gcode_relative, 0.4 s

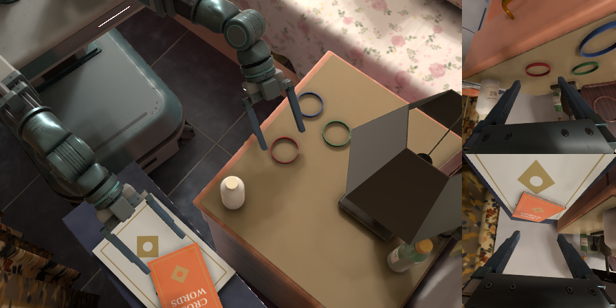R 679 -89 84, 84 11 -53, -13 99 0, 80. L 636 256 45, 70 -16 -69, 23 97 1, 80. Camera 917 -79 1019, -30 21 -93, 64 77 -3

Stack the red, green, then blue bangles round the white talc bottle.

T1 G91 G1 X-0.9 Y-0.3 Z-0.5 A0.0 B0.2 C0.0 S80.0
T2 G91 G1 X2.8 Y-0.6 Z-3.9 A0.0 B0.8 C-0.2 S80.0
